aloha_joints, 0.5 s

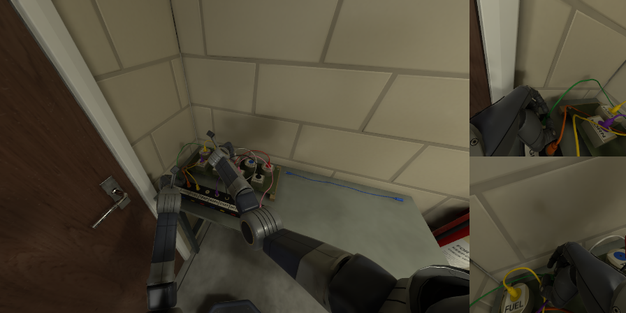R joints -27 60 11 28 -54 -40 118, 788 23 91, 64 45 -63, 58 -82 0, 5, tips 17 33 106, 18 62 107, 6 44 72, -10 41 64, -21 39 56. L joints -35 15 36 93 -29 -46 87, 619 211 65, 73 -33 -60, -42 -91 -1, 6, tips 18 -31 107, 18 -59 108, 7 -45 63, -11 -43 57, -22 -42 51. Torso joints 605. Base. Camera 119 -6 624, 75 -6 -66, -8 -100 0
[-0.605, 0.268, 0.626, 1.618, -0.507, -0.803, 1.517, 0.06, 0.018, -0.031, 0.107, 0.018, -0.059, 0.108, 0.007, -0.045, 0.063, -0.011, -0.043, 0.057, -0.022, -0.042, 0.051, -0.476, 1.044, 0.197, 0.483, -0.944, -0.692, 2.055, 0.05, 0.017, 0.033, 0.106, 0.018, 0.062, 0.107, 0.006, 0.044, 0.072, -0.010, 0.041, 0.064, -0.021, 0.039, 0.056, 0.605, 0.000, 0.000, 0.000]

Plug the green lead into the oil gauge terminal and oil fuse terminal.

[-0.596, 0.301, 0.619, 1.635, -0.496, -0.872, 1.468, 0.07, 0.018, -0.031, 0.106, 0.018, -0.062, 0.108, 0.007, -0.044, 0.073, -0.010, -0.040, 0.064, -0.022, -0.040, 0.057, -0.479, 1.058, 0.203, 0.487, -0.930, -0.713, 2.025, 0.07, 0.017, 0.031, 0.107, 0.018, 0.063, 0.107, 0.006, 0.043, 0.074, -0.010, 0.041, 0.066, -0.022, 0.039, 0.060, 0.605, 0.000, 0.000, 0.000]
